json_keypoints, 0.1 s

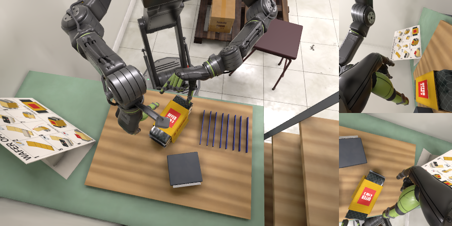R 595 -274 260, -31 43 -85, 38 -76 -52, 62, tips 15 -6 124, 15 99 125, 6 43 74, -10 40 66, -22 39 59. L 531 -152 216, 46 -62 -64, 51 77 -38, 63, tips 15 6 125, 15 -100 126, 6 -44 75, -10 -40 66, -21 -39 59. Base. Camera 812 -257 797, -36 10 -93, 32 95 -2
{"right": {"points": [632.8, -325.0, 362.2, 579.8, -242.4, 281.9, 611.1, -304.7, 238.9], "thumb": [14.7, -5.6, 124.3], "index": [15.0, 99.3, 125.2], "middle": [6.4, 43.5, 74.4], "ring": [-9.5, 40.2, 66.2], "little": [-21.6, 38.9, 59.1]}, "left": {"points": [475.9, -77.4, 292.6, 551.6, -119.9, 200.0, 509.5, -183.5, 231.7], "thumb": [14.9, 5.8, 124.7], "index": [14.7, -99.6, 125.5], "middle": [6.4, -43.9, 74.5], "ring": [-9.6, -40.2, 65.8], "little": [-21.2, -38.8, 59.5]}, "base": [0.0, 0.0, 0.000]}

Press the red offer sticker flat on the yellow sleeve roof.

{"right": {"points": [632.6, -324.3, 362.6, 579.5, -241.8, 282.3, 610.9, -304.1, 239.3], "thumb": [14.8, -5.6, 124.4], "index": [15.0, 99.2, 125.2], "middle": [6.4, 43.5, 73.9], "ring": [-9.6, 40.0, 65.4], "little": [-21.3, 39.2, 58.5]}, "left": {"points": [471.2, -102.1, 274.6, 546.7, -144.9, 182.0, 504.6, -208.3, 213.6], "thumb": [15.8, 6.0, 124.4], "index": [14.5, -99.3, 125.3], "middle": [6.4, -43.8, 74.5], "ring": [-9.6, -40.2, 65.9], "little": [-20.7, -38.8, 59.1]}, "base": [0.2, 0.0, 0.000]}
